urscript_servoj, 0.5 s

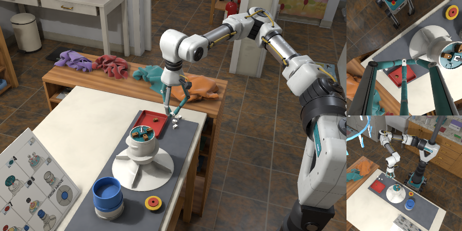R joints 116 54 -103 117 105 -90 39, 522 -238 195, 0 0 -100, 93 38 0, 9, tips 0 -12 198, 10 6 199, -8 5 198. Torso joints 348. Base. Camera 322 717 979, 15 -76 -63, -97 -23 4
servoj([2.0249, 0.9505, -1.7922, 2.0479, 1.8313, -1.5713, 0.6856])
rq_move(241)
set_thumb([0.000, -0.012, 0.198])
set_index([0.010, 0.006, 0.199])
set_middle([-0.008, 0.005, 0.198])
set_torso([0.348])
set_base([0.000, 0.000, 0.0000])

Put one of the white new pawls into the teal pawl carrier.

servoj([2.0400, 0.6303, -1.7594, 1.7034, 1.9188, -1.5992, 0.8384])
rq_move(255)
set_thumb([0.000, -0.002, 0.195])
set_index([0.000, -0.006, 0.194])
set_middle([-0.002, 0.001, 0.195])
set_torso([0.349])
